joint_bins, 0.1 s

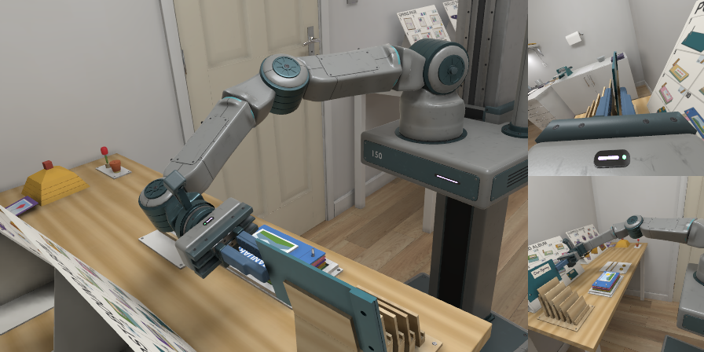R joints -163 -84 -126 50 30 76 83, 702 241 177, -20 98 -9, 95 17 -25, 15. Torso joints 542. Base. Camera 939 646 515, -47 -78 -41, -83 55 -9

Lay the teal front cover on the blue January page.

128 128 128 130 128 126 127 35 128 128 128 128
